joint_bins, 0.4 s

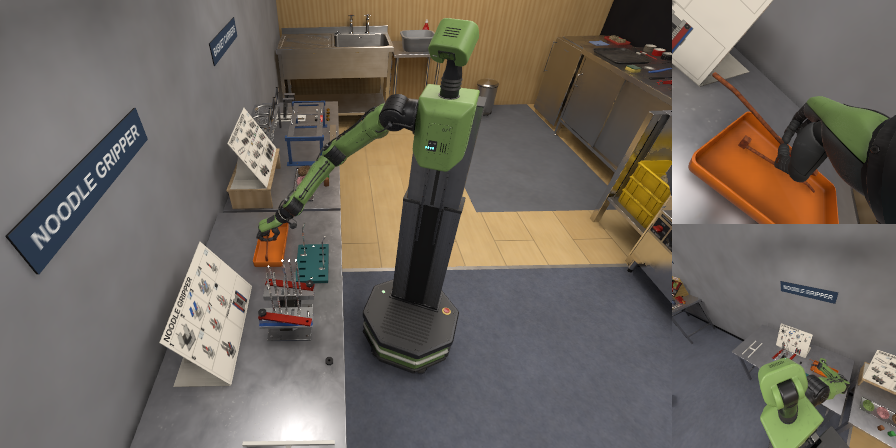R joints -15 48 68 -38 76, 329 -634 859, 2 -17 -99, 52 -84 15, 0, tips 18 37 106, 19 53 108, 7 45 63, -10 43 57. Torso joints 875. Base. Camera 1303 133 1973, -70 -31 -65, -39 92 -2

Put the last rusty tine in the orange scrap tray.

123 126 114 112 103 0 128 128 128 128 128 128 128 128 128 128 128 128 128 128 128 128
